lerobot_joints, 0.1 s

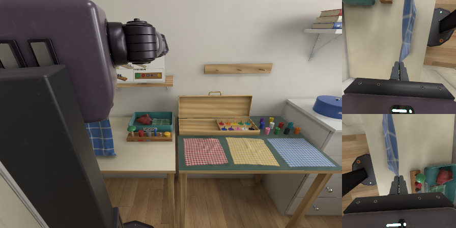R joints 84 22 -106 113 -70 -22 105, 382 -15 1059, 18 10 -98, 95 -28 15, 2. L joints 53 60 -65 107 -76 -16 25, 448 229 1060, 11 -18 -98, -96 23 -15, 2. Torso joints 945. Base. Camera -431 -200 1482, 86 -19 -48, -23 -97 -2
{"right_j1.pos": 84.3, "right_j2.pos": 22.0, "right_j3.pos": -105.8, "right_j4.pos": 113.4, "right_j5.pos": -69.6, "right_j6.pos": -22.4, "right_j7.pos": 104.7, "right_grip.pos": 2, "left_j1.pos": 52.9, "left_j2.pos": 60.0, "left_j3.pos": -64.7, "left_j4.pos": 107.5, "left_j5.pos": -75.9, "left_j6.pos": -15.8, "left_j7.pos": 25.2, "left_grip.pos": 2, "t1.pos": 944.7, "forward.pos": 0.0, "left.pos": 0.0, "turn_left.pos": 0.0}

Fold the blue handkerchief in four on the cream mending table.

{"right_j1.pos": 84.3, "right_j2.pos": 22.4, "right_j3.pos": -105.4, "right_j4.pos": 108.3, "right_j5.pos": -67.8, "right_j6.pos": -19.4, "right_j7.pos": 99.3, "right_grip.pos": 0, "left_j1.pos": 58.5, "left_j2.pos": 56.4, "left_j3.pos": -69.7, "left_j4.pos": 101.1, "left_j5.pos": -75.9, "left_j6.pos": -14.1, "left_j7.pos": 23.9, "left_grip.pos": 4, "t1.pos": 944.1, "forward.pos": 0.0, "left.pos": 0.1, "turn_left.pos": 0.0}
